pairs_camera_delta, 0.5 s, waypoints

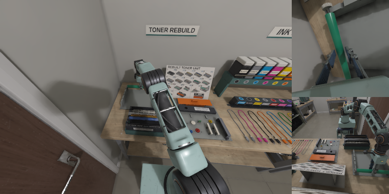R -42 -109 958, 2 45 89, -7 89 -45, 40. Base. Camera 1561, 0 -71 -70

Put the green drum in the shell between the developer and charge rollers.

position x=+0 y=+0 z=+0 grip=-15 | base forward=+0 left=+0 turn_left=+0.0
